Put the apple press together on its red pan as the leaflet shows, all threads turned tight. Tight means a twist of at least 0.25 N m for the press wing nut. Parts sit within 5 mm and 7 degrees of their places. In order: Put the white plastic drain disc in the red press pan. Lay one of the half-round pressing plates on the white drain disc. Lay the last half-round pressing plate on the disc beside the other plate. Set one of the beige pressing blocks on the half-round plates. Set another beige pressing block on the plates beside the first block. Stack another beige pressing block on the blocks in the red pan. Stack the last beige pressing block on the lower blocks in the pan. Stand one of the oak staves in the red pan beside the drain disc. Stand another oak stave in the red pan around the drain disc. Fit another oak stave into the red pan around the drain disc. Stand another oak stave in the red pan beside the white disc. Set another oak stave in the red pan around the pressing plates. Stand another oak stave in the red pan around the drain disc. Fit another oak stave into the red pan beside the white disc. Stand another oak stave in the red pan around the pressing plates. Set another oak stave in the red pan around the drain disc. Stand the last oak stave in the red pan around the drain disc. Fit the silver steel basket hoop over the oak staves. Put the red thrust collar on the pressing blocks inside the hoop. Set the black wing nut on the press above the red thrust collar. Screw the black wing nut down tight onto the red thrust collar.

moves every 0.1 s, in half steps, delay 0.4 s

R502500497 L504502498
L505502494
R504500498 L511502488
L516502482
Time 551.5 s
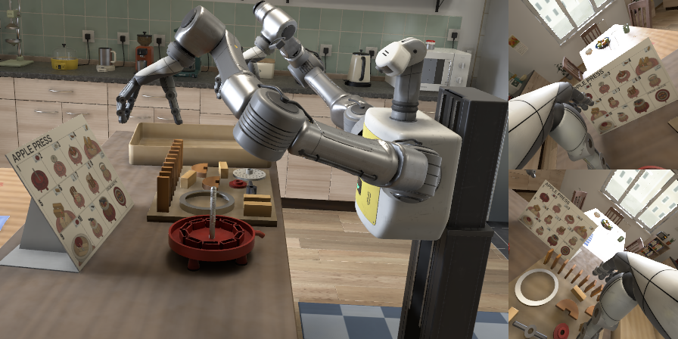C518 R493574660500600500400500495104t509490633i525612635m507613635r489613631e549562732 L445572561500600500600500505104t509510633i525388635m507387635r489387631e511556488

L517504480500498500500
L521508471500496500500
L531514458500496500500
L542518439500496500500
L556520424500494500500
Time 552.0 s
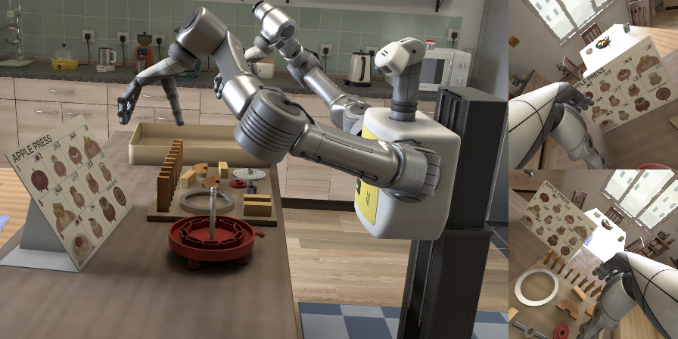C518 R493574660500600500400500495104t509490633i525612635m507613635r489613631e549562732 L447572558500600500600500505104t509510633i525388635m507387635r489387631e513557485

L564522413501492498500
L568524408501492498500
L569524407501492498500
L570526405500492497500e582502429
L571524404500492497500
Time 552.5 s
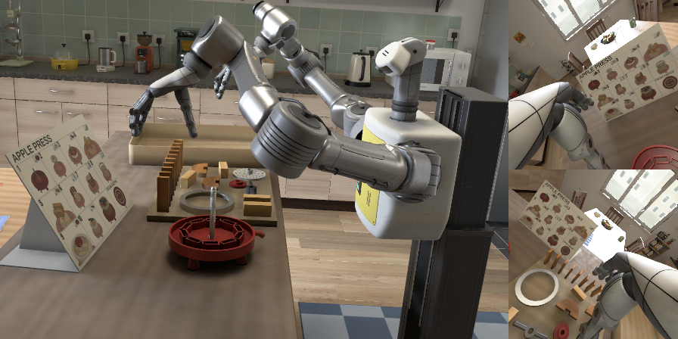C518 R493574660500600500400500495104t509490633i525612635m507613635r489613631e550562732 L458577543499600500599501510104t509510633i525388635m507387635r489387631e523560470

L571526404498492499500
L571524404498492499500
L570526405500492497500
L570524405501492498500
L570526405501492498500
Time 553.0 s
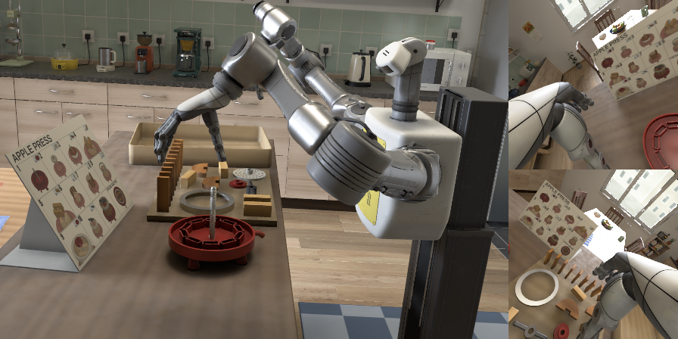C518 R493574660500600500400500495104t509490633i525612635m507613635r489613631e550562732 L476583519499600500599501517104t509510633i525388635m507387635r489387631e547562450

L571524404500492500500
L570526405498492499500
L570526405498492499500
L570526405500492500500e634474524
L571526404500492500500e627478534
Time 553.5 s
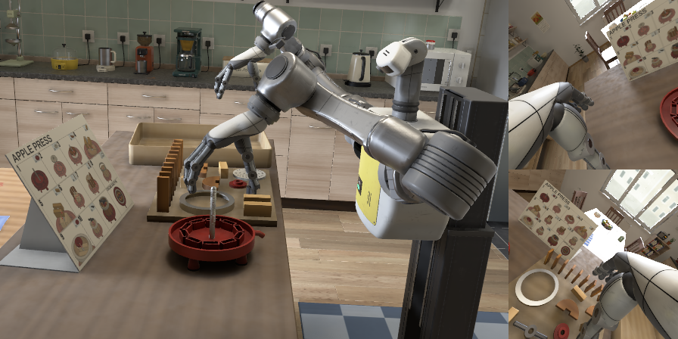C518 R493574660500600500400500495104t509490633i525612635m507613635r489613631e550562732 L494589495500600500597500524104t509510633i525388635m506387635r489387631e584559440

L570526405500492500500e615482540
L570526405500492500500e602486543
L570526405500492500500
L568524408500492500500
L562524416498492499500
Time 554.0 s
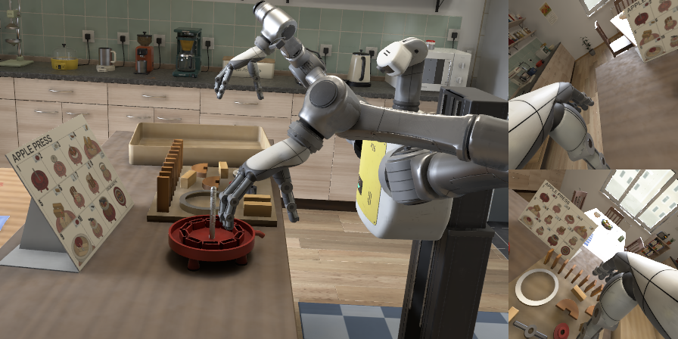C518 R493574660500600500400500495104t509490633i525612635m507613635r489613631e550562732 L511595471500600500595500530104t509510633i525388635m506387635r489387631e621552448

L551520431498492499500
L540516445
L529512461500496500500
L519508474
L513508482e501506498
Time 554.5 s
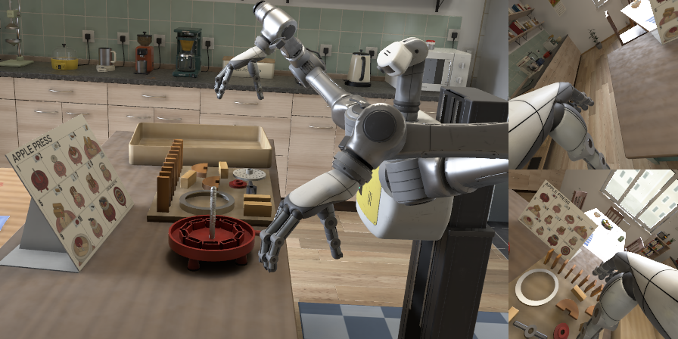C518 R493574660500600500400500495104t509490633i525612635m507613635r489613631e550562732 L527600450500600500593500537104t509510633i525388635m506387635r489387631e641551459

L511506486
L508506489
L506504495
hold
hold
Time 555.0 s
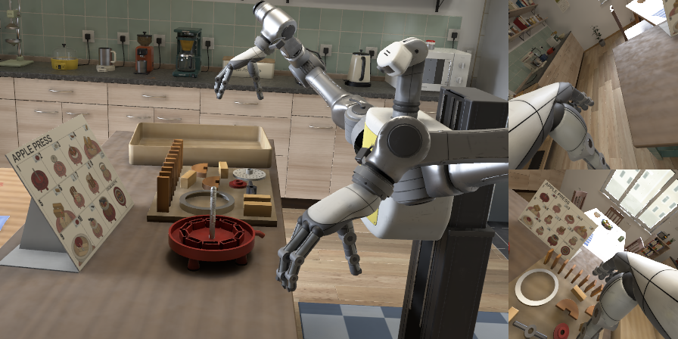C518 R493574660500600500400500495104t509490633i525612635m507613635r489613631e550562732 L532602444500600500592500538104t509510633i525388635m506387635r489387631e645552461

hold
hold
L502504497
L504506495
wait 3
R502502497
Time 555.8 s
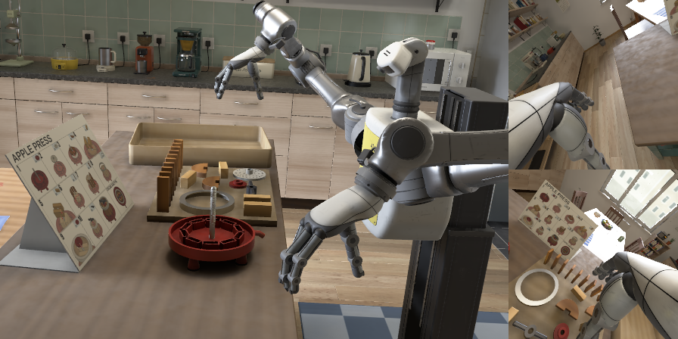C518 R493574660500600500400500495104t509490633i525612635m507613635r489613631e550562732 L532602443500600500592500538104t509510633i525388635m506387635r489387631e645552461

R505504494498498499500
R506510485495496496500
R511516476492492494500e498500499
R515522466487490490500e503496500
R521526458482488487500e503500502
R525530449476486482500e502502501
R531532441470484480500e505506504
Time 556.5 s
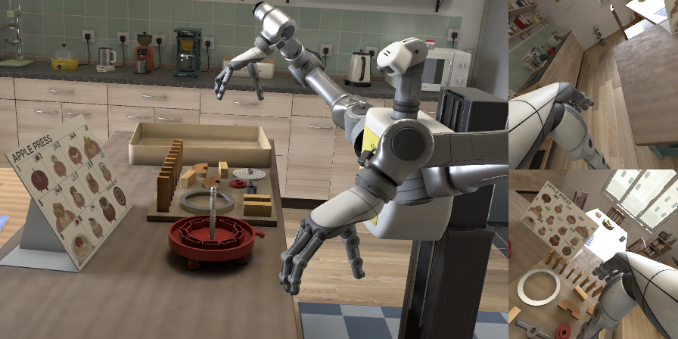C518 R493575658502600498400501494104t509490633i525612635m507613635r489613631e549563732 L532603443500600500592500538104t509510633i525388635m506387635r489387631e645552461

R537530433462486477500e509506504
R541524428456488472500e511506506
R543516425449492468500e512508507
R539504424443500463500e514508508
R529492427437508458500e517506507
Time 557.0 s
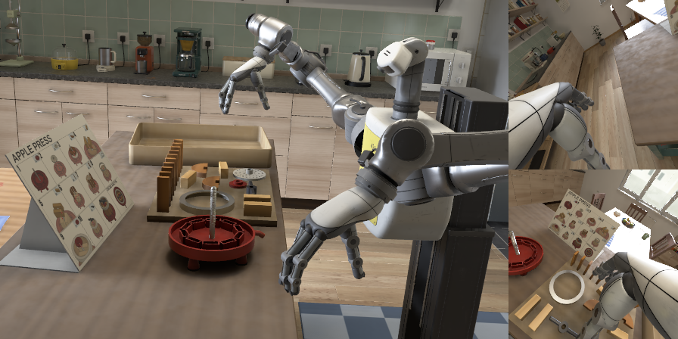C518 R500582645517596480403513480104t509490633i525612635m506613635r489613631e552563733 L532603443500600500592500538104t509510633i525388635m506387635r489387631e645551461

R513478435432518454500e520506507
R490470446430528450500e522508511
R462468464429542445500e521508508
R428472486430556440500e524508511
R395488517430570436500e528504509
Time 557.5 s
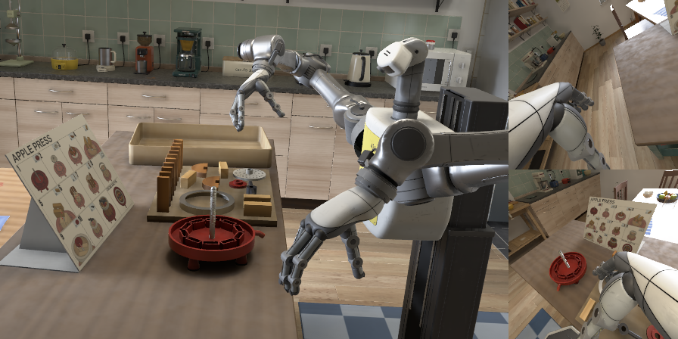C518 R510582625544567440410530468104t509490633i525612635m506613635r489613631e556565735 L532603443500600500592500538104t509510633i525388635m506387635r489387631e645551461

R370512555435584430500e533504509
R357538593443594423500e536502509
R360560628446598418500e538500509
R379570650447596416500e542490507
R405568666446592418500
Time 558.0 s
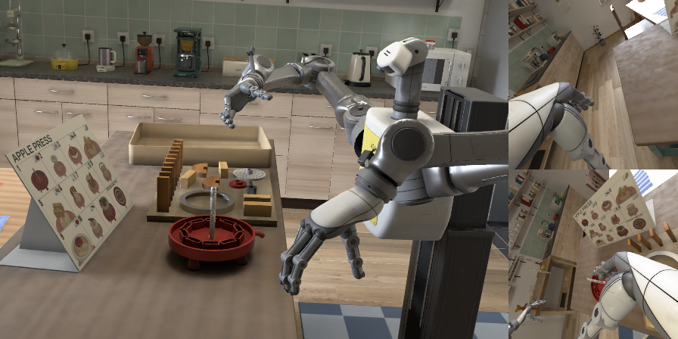C518 R492573620522498403421558480104t509490633i525612635m506613635r489613631e562566738 L532603443500600500592500538104t509510633i525388635m506387635r489387631e645551461

R433558667440586420500
R457538662432582427500
R477524652424578434500
R495516638418576439500
R510512624416572443500
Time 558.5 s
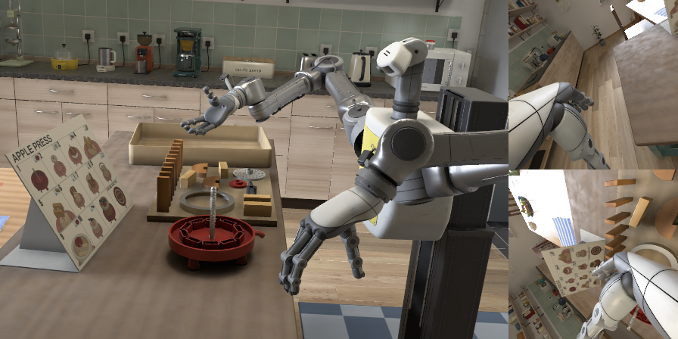C518 R459584652441470425464593491104t509490633i525612635m506613635r489613631e571565739 L532603443500600500592500538104t509510633i525388635m506387635r489387631e645552461

R522512611415570447500
R533518597416568448500
R538522583419568448500e526480492
R544528568422566444500e516482492
R548534553427562441500e504488495
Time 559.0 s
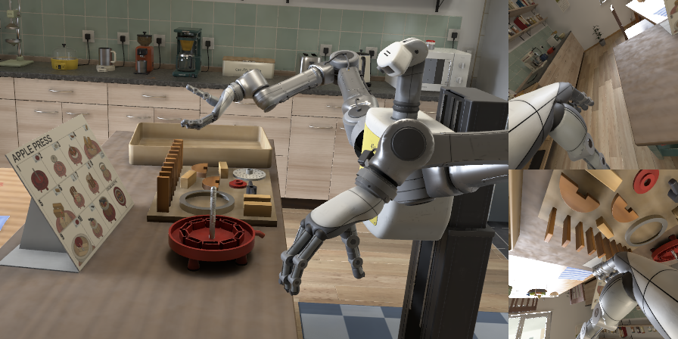C518 R452592696400497502497575434104t509490633i525612635m506613635r489613631e586559738 L532603443500600500592500538104t509510633i525388635m506387635r489387631e645552461

R552534534432558434500e491496498
R556532514437550431500
R561524495445540430500
R560512480452530434500
R561502471458522439500
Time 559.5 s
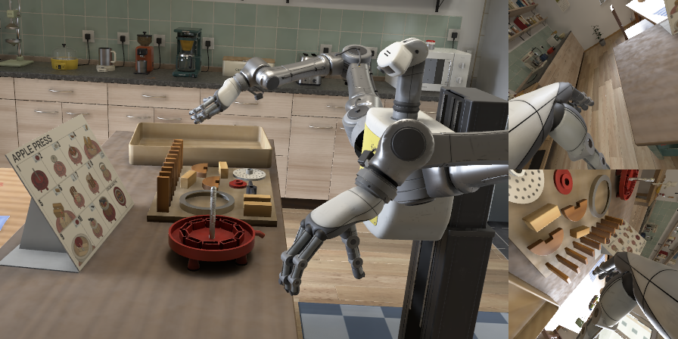C518 R463601717427558536472523407104t509490633i525612635m506613635r489613631e591555737 L532603443500600500592500538104t509510633i525388635m506387635r489387631e645552461

R559492467463514443500
R558482466466508448500
R553478465468504452500
R551474468472500457500
R547472473476496462500
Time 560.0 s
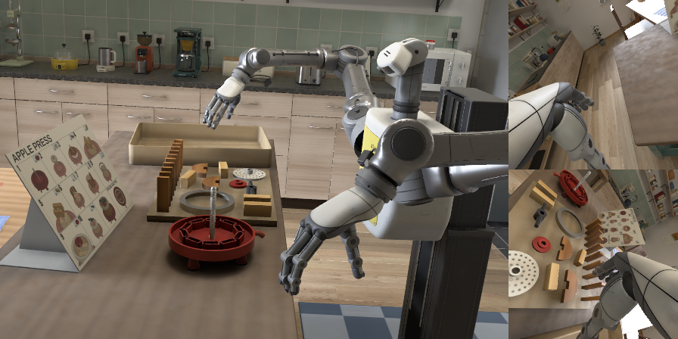C518 R481607713483597514451504413104t509490633i525612635m506613635r489613631e585557737 L532603443500600500592500538104t509510633i525388635m506387635r489387631e645552461

R542472477479496467500
R536474482485494474500
R528478486488494479500
R523482489490496483500
R515488494494498488500
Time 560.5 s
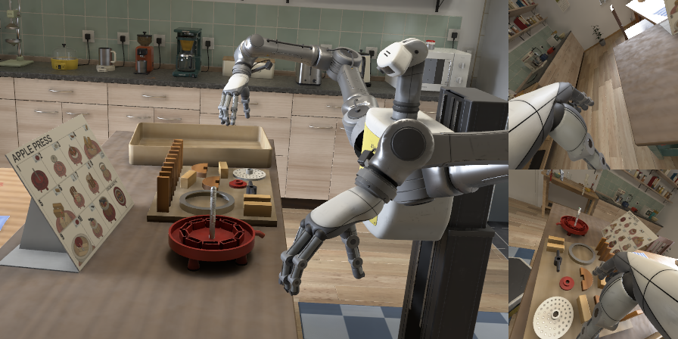C518 R496600704521597489451501413104t509490633i525612635m506613635r489613631e581558738 L532603443500600500592500538104t509510633i525388635m506387635r489387631e645552461

R511494496498498493500
hold
hold
hold
hold
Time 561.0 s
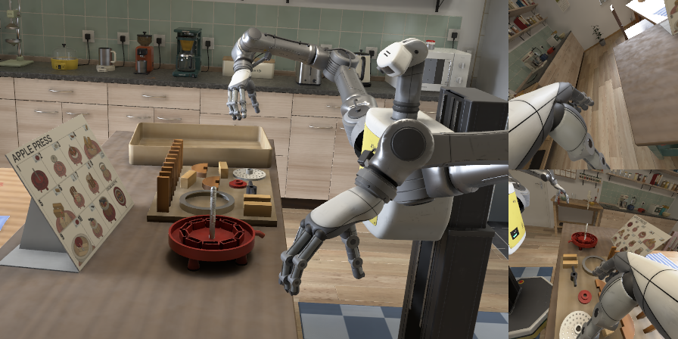C518 R502595701536592481454500411104t509490633i525612635m506613635r489613631e579559738 L532603443500600500592500538104t509510633i525388635m506387635r489387631e645552461

hold
R502502497
R504502495
hold
R504500498
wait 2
Ri499500500m500497500
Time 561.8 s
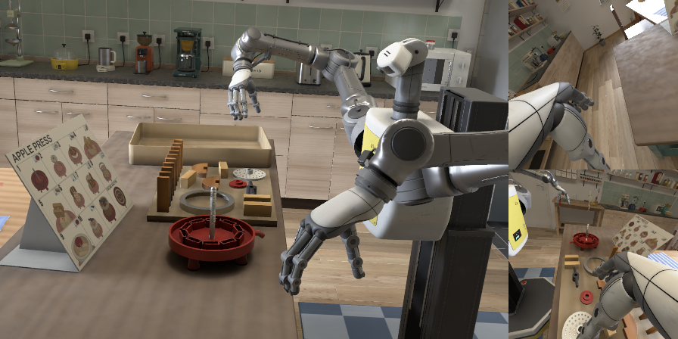C518 R502595701536591482454500411104t509490633i525612635m506613635r489613631e579559738 L532603443500600500592500538104t509510633i525388635m506387635r489387631e645552461

Ri497500500m499479497r499486501
Ri494500500m499449481r499458493
Ri493500500m500442455r500436464
Rm501462452r501451446
Rm501488468r502478456
Rm501499489r501496480
Rm500500497r501499493
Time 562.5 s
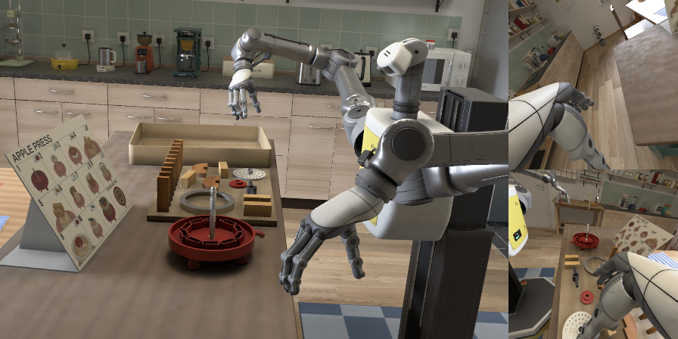C518 R502595701536591482454500411085t509490633i520612635m505571623r488580628e579559738 L532603443500600500592500538104t509510633i525388635m506387635r489387631e645552461

Rt500503501i499499500r500500495
R502508497500498500500t501506501i500496501
R502518497t502509500i500493500
R502536497500490500500t502510500i500493500
R502554497499482502500t502509500i500493499
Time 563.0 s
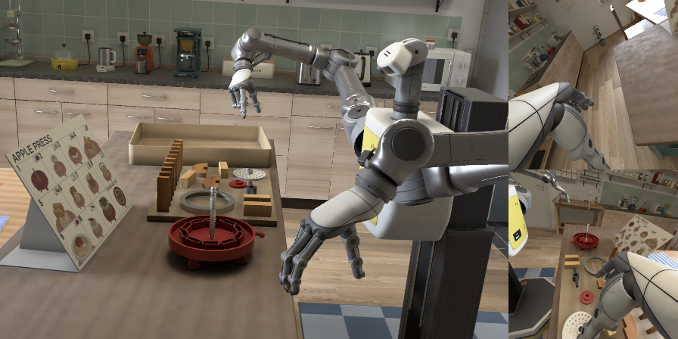C518 R502595701536591482454500411073t509490633i517611635m507547581r489543575e579559738 L532603443500600500592500538104t509510633i525388635m506387635r489387631e645552461

R501568496499474502500t502510500i500493499
R501572496500468500500t502510500i500492499
R501574496502464501500t502511500i500491500
R502574494502462501500t502510500i500490500
R504574495500464500500t502510500i500489500
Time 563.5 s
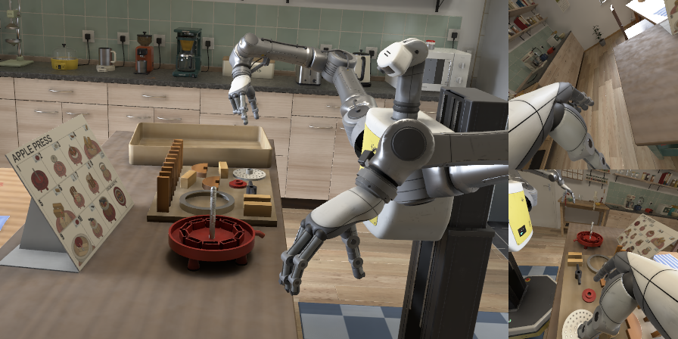C518 R502603701538591484463499407052t511504634i516598636m506547581r489543572e575561738 L532603443500600500592500538104t509510633i525388635m506387635r489387631e645552461

R504574495500466500500t500499500i500498500m500500499r500500499
R502572497502474501500t500508499i501491499m500500498r500501498
R502564497502482501500t500497500i500498500m501500500r500501500
R502548497t500501500i499497500m500500501r500500501
R502532497500496500500t500499500m500500501
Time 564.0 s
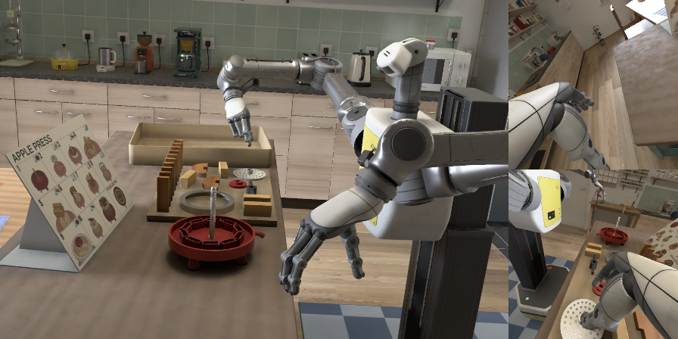C518 R502621701540591495490499400030t513519634i516584635m506547581r489543572e566568739 L532603443500600500592500538104t509510633i525388635m506387635r489387631e645552461

R502516497t501513498i501488498m500500498r500500498
R502506497502500501500t500501500i500499500m500499500r500500499
Rt500499501i500503501m500500501
Rt499496501i499506501m500500501r500500501
hold
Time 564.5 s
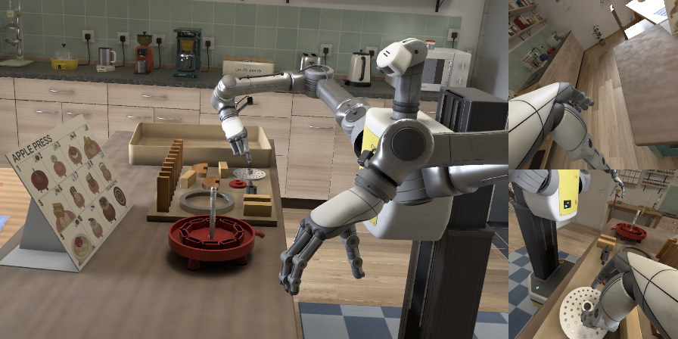C518 R503636701541591501505499400026t514521634i516579635m507547580r489544572e560574739 L532603443500600500592500538104t509510633i525388635m506387635r489387631e645552461

R501508498
R501518498
R503530500
R503536500
R501534498
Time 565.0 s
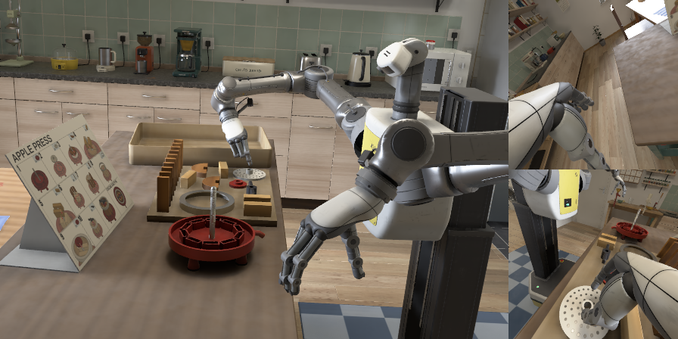C518 R503636701540591502505500400024t514523634i516579635m507547580r489544571e561574739 L532603443500600500592500538104t509510633i525388635m506387635r489387631e645552461

R501526498
R502516497
hold
R502504497
hold
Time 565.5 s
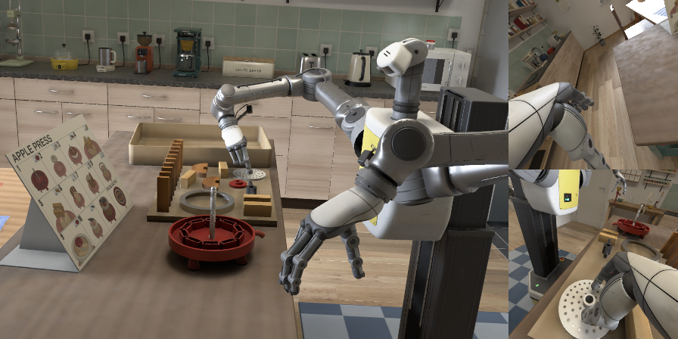C518 R502643701541591502505500400024t514523634i516579635m507547580r489544571e559577739 L532603443500600500592500538104t509510633i525388635m506387635r489387631e645552461

Rt500501500i500499500
Rt501504500i500496500
Rt501505500i500495500
Ri500495500
Ri500495500
Rt501504500i500495500
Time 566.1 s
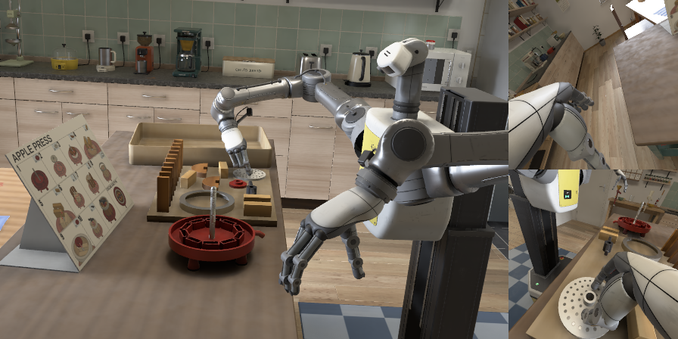C518 R503644701540592502505501400023t514523634i516578635m507547580r489544571e559577739 L532603443500600500592500538104t509510633i525388635m506387635r489387631e645552461

Rt501504500i500495500
Rt501505500i500495500
Rt501505500i500499500
Rt501505500
Rt501505500
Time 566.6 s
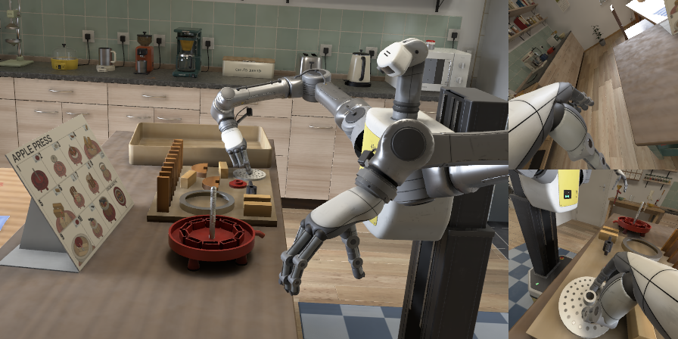C518 R502644701540592502505501400017t514526634i516571636m507547580r489544571e559577739 L532603443500600500592500538104t509510633i525388635m506387635r489387631e645552461

Rt501506500
Rt501506500
Rt501506500
Rt501506500
Rt501504499
Rt501510497i501489497m500500499r500500499
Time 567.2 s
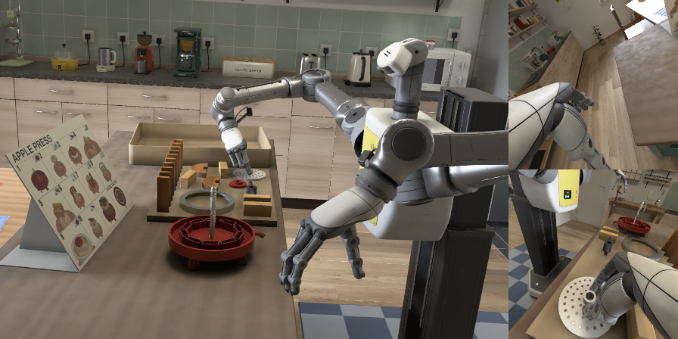C518 R502644701540592502505500400011t515531635i516571636m507547580r489544571e559577739 L532603443500600500592500538104t509510633i525388635m506387635r489387631e645552461

Rt502521492i504477492m500500497r500500497
Rt503531487i506468486m500500496
Rt503530487r500500497
Rt503529488m500500497r500500497
R504494498t503528489i506470488m500500497r500500497
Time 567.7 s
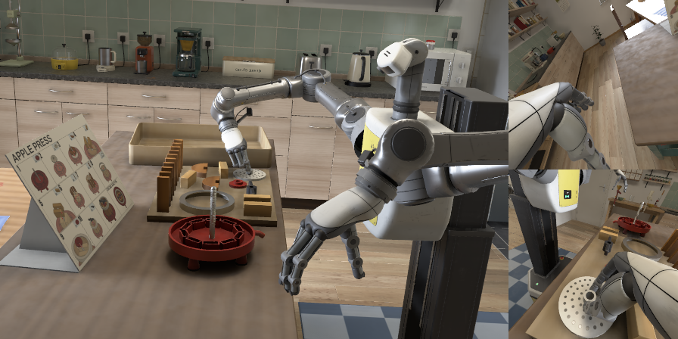C518 R502645701540592502505500400006t516535634i516569635m507547579r489544570e559577739 L532603443500600500592500538104t509510633i525388635m506387635r489387631e645552461

R502480497t502527489i505471488m500500497r500500497
R502460491t501516493i503486494m500500497r500501497e500484497
R500446483t501519492i503484493m500500497r500501497e498480496
R497442460500502500500t498492503i496509503m500500508r500499508e494484495
R493446432500504500500t499496503i497505503e485490494
R488454412500506500500t499498503i499504503e470496490
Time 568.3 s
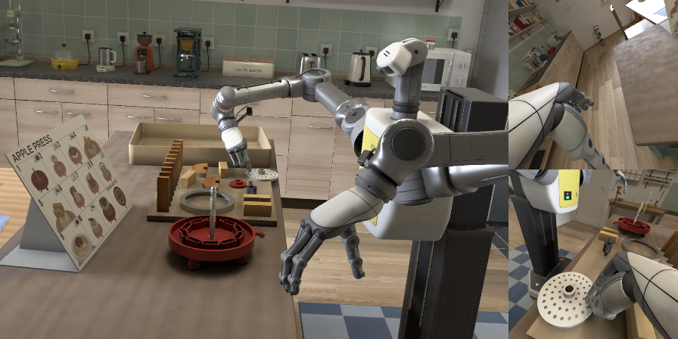C518 R502642700540592502505500400000t518546631i520556632m507547573r489544564e560576739 L532603443500600500592500538104t509510633i525388635m506387635r489387631e645552461

R491472428t500502501i500499501
R498490466t501504500i501495500
Ri501495500
Ri500495500
R504496501500500500500t499495500i499503500
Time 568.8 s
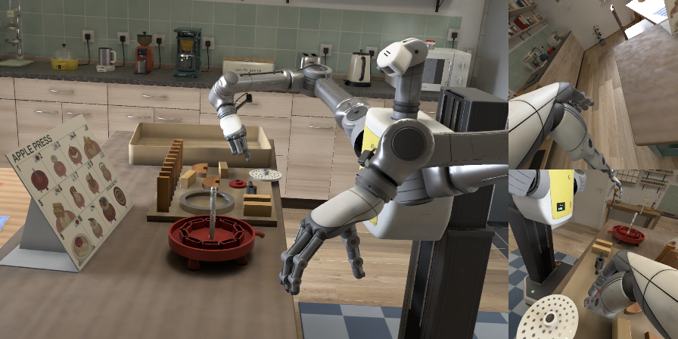C518 R500629686540592501502501400000t517542635i517562636m507547580r489543572e557573737 L532603443500600500592500538104t509510633i525388635m507387635r489387631e645552461

R511486506t499491499i499507499
R521484515t498489499i498512500
R531490525t498489500i499512499
R536506532500498500500t498489500i499512499
R540522537t498490500i500510499
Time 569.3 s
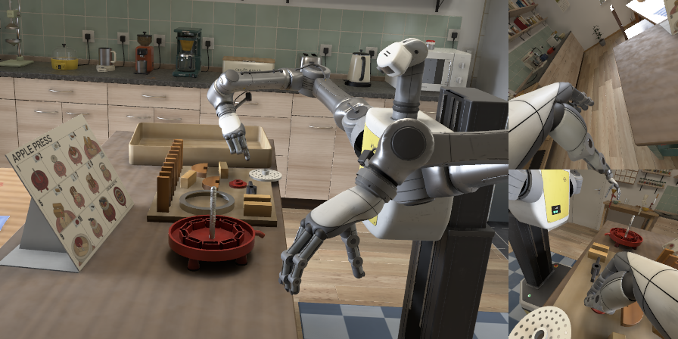C518 R500627685540591501502500400000t517542635i517559636m507547581r489543572e558572738 L532603443500600500592500538104t509510633i525388635m506387635r489387631e645552461

R540534537500496500500
R540534537
R538528536501498498500
R537520535
R529516524500498500500
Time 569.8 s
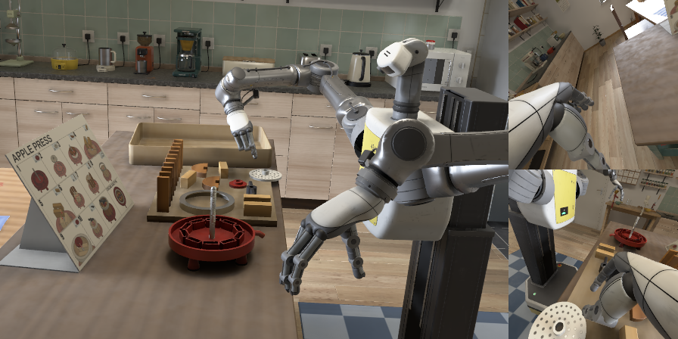C518 R509628693540592501503500400021t514525634i516577635m507547581r489543572e567568739 L532603443500600500592500538104t509510633i525388635m506387635r489387631e645552461

R518518513
R506516502
R501510498
hold
hold
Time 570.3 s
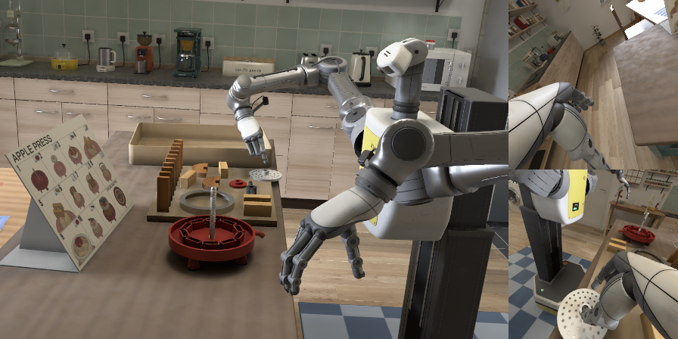C518 R517634701540592502505500400023t514523634i516579635m507547581r489543572e573566739 L532603443500600500592500538104t509510633i525388635m506387635r489387631e645552461

hold
R501510498
R501522498
R501532498
R501536498
R501532498
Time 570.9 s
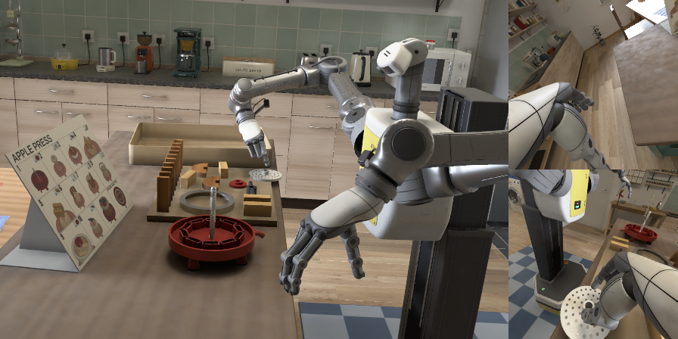C518 R517636701540591502505500400023t514523634i516579635m507547581r489543572e573566740 L532603443500600500592500538104t509510633i525388635m506387635r489387631e645552461

R504524498
R504512498
hold
hold
R501504498
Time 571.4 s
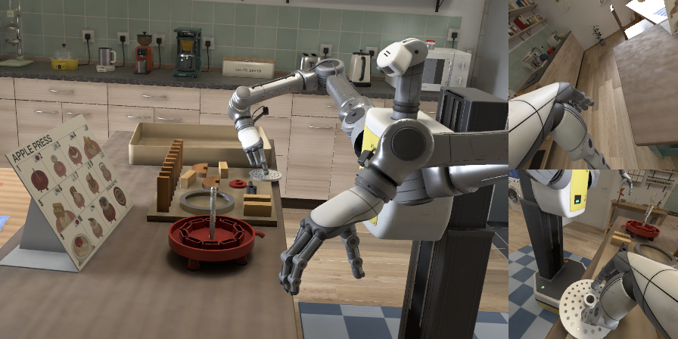C518 R517644701541591502505500400023t514523634i516579635m507547581r489543572e571569740 L532603443500600500592500538104t509510633i525388635m506387635r489387631e645552461

Rt500502500i500499500
Rt501505500i500496500
hold
Ri500496500
Rt501504500i500496500
Rt501504500i500496500
Rt501504500i500496500
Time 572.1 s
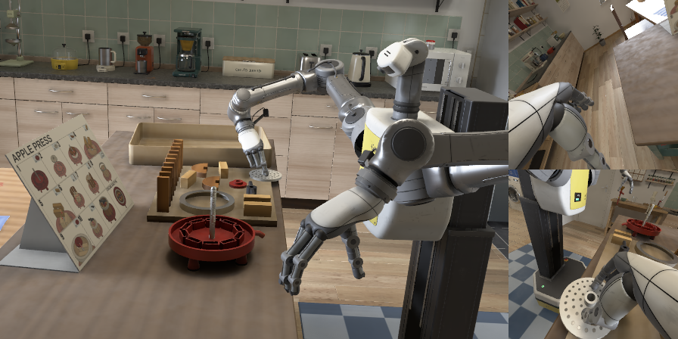C518 R517644701540591502505500400021t514524634i516577635m507547581r489543572e571569740 L532603443500600500592500538104t509510633i525388635m506387635r489387631e645552461

Rt501504500i500501500
Rt501504500i500501500
Rt501505500
Rt501505500
Rt501504500
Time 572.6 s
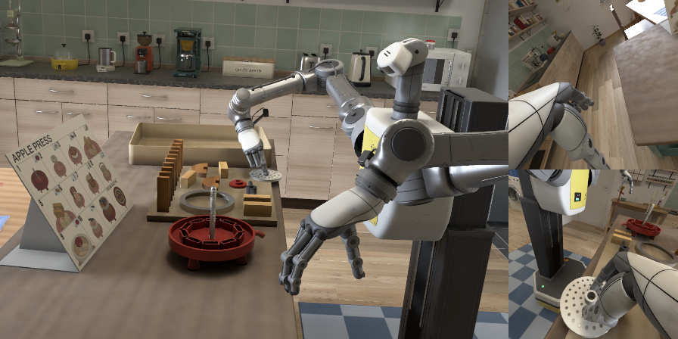C518 R517644701540591502505500400015t515528634i516572635m507547581r489543572e570569740 L532603443500600500592500538104t509510633i525388635m506387635r489387631e645552461

Rt501504500
Rt501504500
Rt501505500
Rt501505500
Rt500501500i500499500
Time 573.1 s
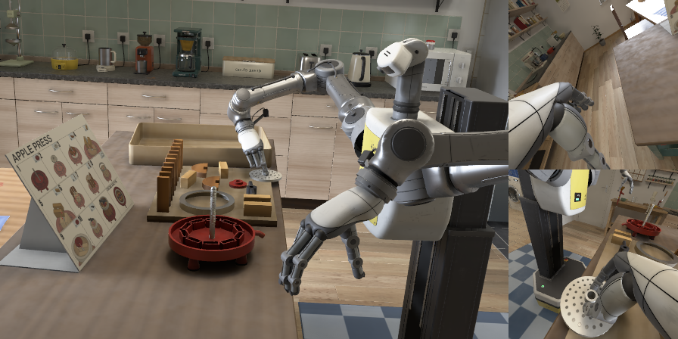C518 R517644701540591502505500400010t516534634i517573635m507547581r489543572e570569740 L532603443500600500592500538104t509510633i525388635m506387635r489387631e645552461

Rt500504499i500494499m500500499r500500499
Rt500508497i501489497m500500496r500500497
Rt500509497i501489497
Rt501510497m500500496r500500497
Rt500510497i501490498m500500497r500500497
Rt500510497m500500497r500500497
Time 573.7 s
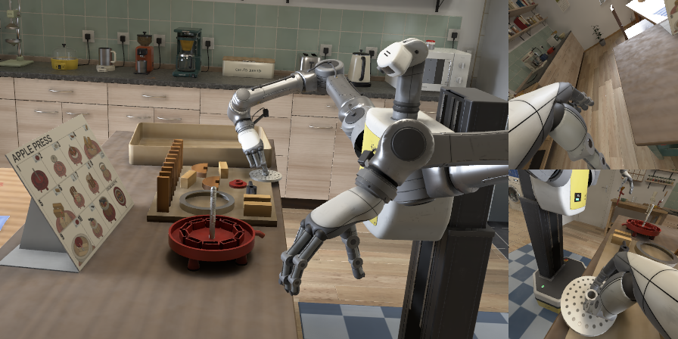C518 R517644701540591502505500400007t516537634i516573635m507547579r489543570e570569740 L532603443500600500592500538104t509510633i525388635m506387635r489387631e645552461

Rt500509497m500500497r500500497
Rt500509497m500500497r500501497
Rt500509497m500500497r500501497
Rt500509498m500500497r500501497
Rt500509498m500500497
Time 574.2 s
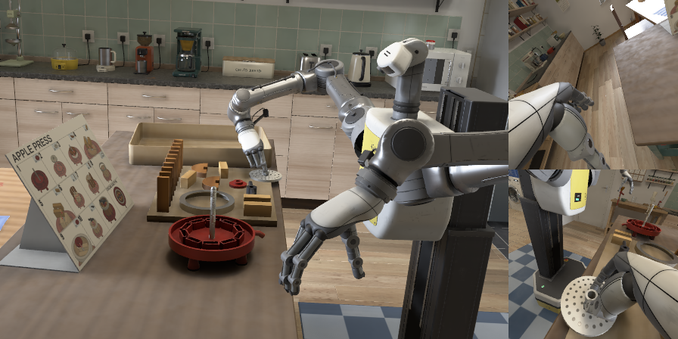C518 R517645701540591502505500400006t516537634i516572635m507547573r489543565e570569740 L532603443500600500592500538104t509510633i525388635m506387635r489387631e645552461

R497500498t500509497m500501498r500501498
R490498497t500509497m500501498
R480496493t500510497r500502499
R472492491t500507498i501493498
R464490488t499504499i501496499m500500502r500500501
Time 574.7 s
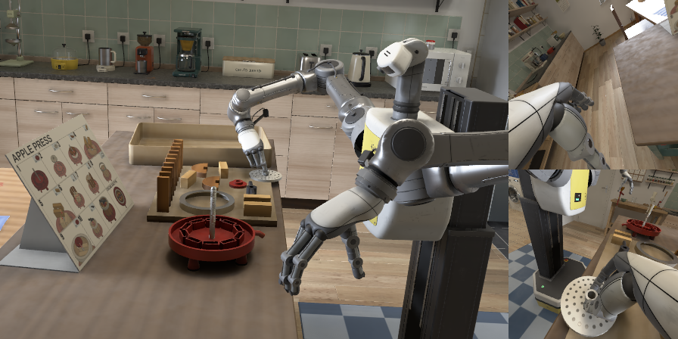C518 R517645701540591502505500400007t516537634i516572635m507548569r489545561e570569740 L532603443500600500592500538104t509510633i525388635m506387635r489387631e645552461

R461490486t499504499m499499503r500499503
R464488485t499505499i501495499m499499504r500499503
R470488487t500506499i501494499
R482492491t500507498i501493499m500500501
Rt500508497i501492498m500501499r500500499
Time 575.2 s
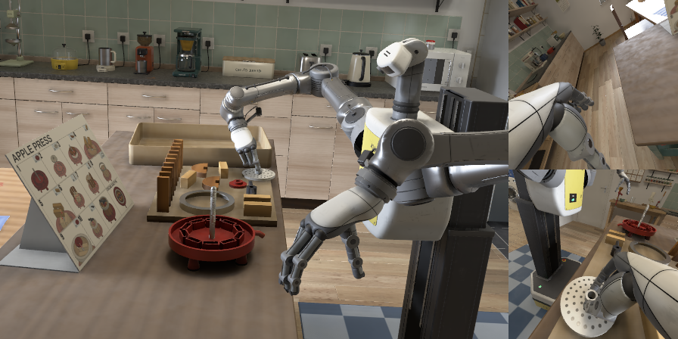C518 R508643699541591502505500400008t516536634i516572635m507548569r489546562e564573740 L532603443500600500592500538104t509510633i525388635m506387635r489387631e645552461

Rt500509497i501490498m500501498r500501498
Rt500510497i501489497m500501497r500501498
R502498497t500512497i501488497
R502488497t500514496i502486496r500500499
R502476491t500514495
